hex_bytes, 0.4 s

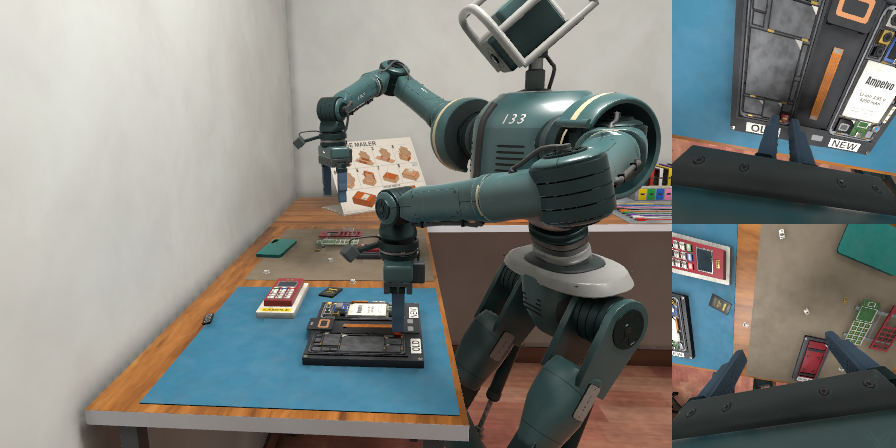R -12 231 1284, -1 100 -1, -31 0 95, 110. L 96 383 838, 0 100 0, 12 0 99, 15. Base. Camera 429, -1 23 97, 100 4 0

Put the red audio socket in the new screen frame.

8008008008008008000008018048268007FF7C7DDA800800800
